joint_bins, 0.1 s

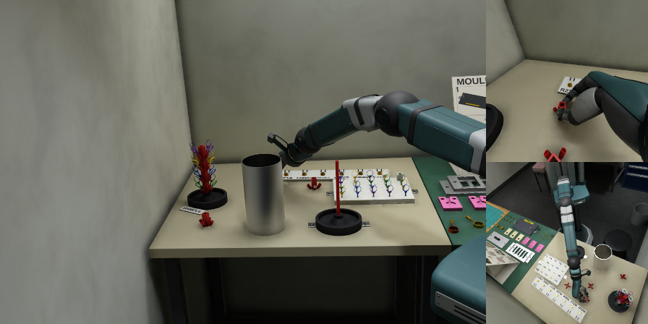R joints 5 73 46 12 57, 899 -40 33, 44 47 -77, 68 -73 -5, 3, tips 16 34 123, 16 61 124, 7 43 70. Torso joints 577. Base. Camera -373 868 653, 79 -51 -34, -57 -82 -8

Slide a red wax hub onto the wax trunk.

128 127 129 128 128 0 128 128 128 128 128 128 128 128 126 128 128 128 128
